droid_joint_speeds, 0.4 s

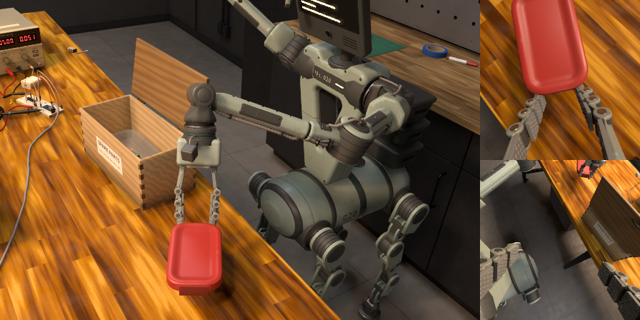R joints 138 52 -60 110 -48 97 29, 307 -102 371, 40 50 -77, 81 -58 4, 116. L joints 99 28 -75 54 -120 106 79, 738 325 104, 22 34 -91, 87 -49 2, 49. Torso joints 295. Camera 1111 1020 752, -47 -70 -54, -85 53 5

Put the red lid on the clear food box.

[0.00, 0.00, 0.00, 0.00, 0.00, 0.00, 0.00, 0.00, 0.04, 0.10, 0.06, 0.31, 0.12, -0.10, -0.47, 0.67, 0.000]
